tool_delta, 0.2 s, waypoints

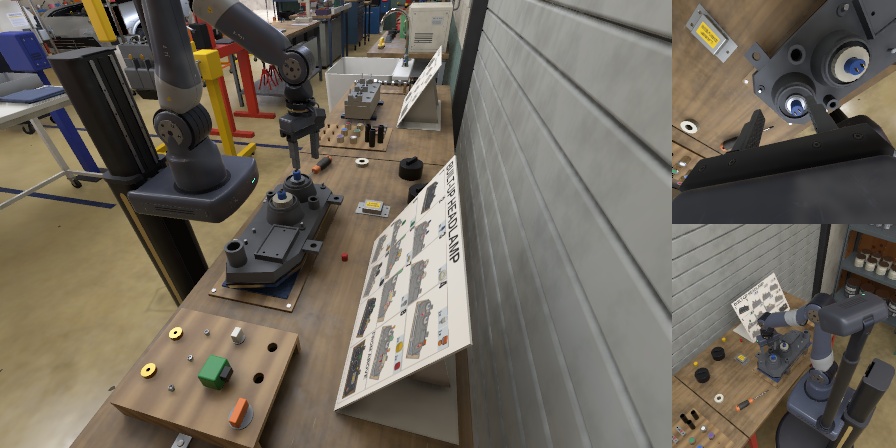R -91 378 748, -1 100 -1, -63 -1 -78, 61. Base. Camera 1417, -2 63 78, 100 3 0

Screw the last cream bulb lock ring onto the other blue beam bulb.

R489438508501500479500 B500500500
